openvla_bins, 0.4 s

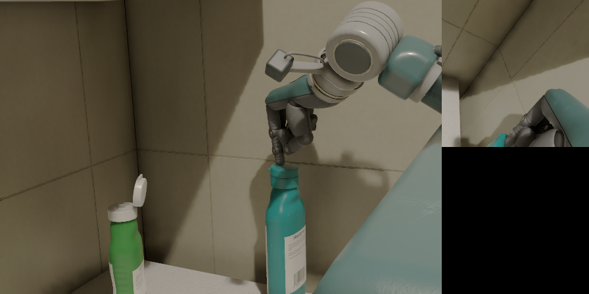R 87 15 802, -7 90 43, -47 -41 78, 0, tips 21 44 81, 17 48 125, 6 44 74, -10 40 66, -22 38 60. Camera 419, -5 -97 -23

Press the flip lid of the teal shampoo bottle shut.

130 137 128 128 128 129 0 128 128 128 128 128 128 128 128 128 128 128 128 128 128 128
